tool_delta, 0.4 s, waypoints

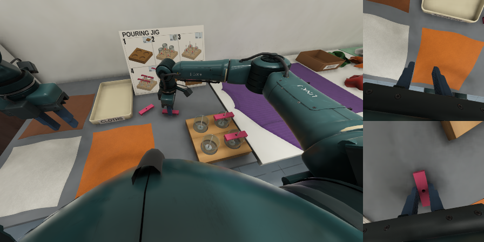R -53 430 405, -1 100 0, -10 0 -100, 22. L -345 284 213, 0 100 0, 98 0 20, 39. Base. Head -12 52. Camera 447, 0 78 62, 100 0 0

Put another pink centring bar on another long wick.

R501501488500500500494 E501500
